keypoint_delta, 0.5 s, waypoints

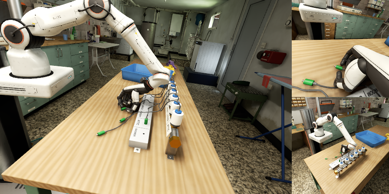R -74 424 707, -26 92 -30, -75 1 67, 14, tips 25 41 153, 25 91 155, 9 62 105, -14 57 93, -30 55 84. Base. Camera 421, 5 42 91, 99 -12 0

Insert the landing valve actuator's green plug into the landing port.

R500501499490500508508500492t500509499i501492499m500499490r500501492l501502493 B500500500
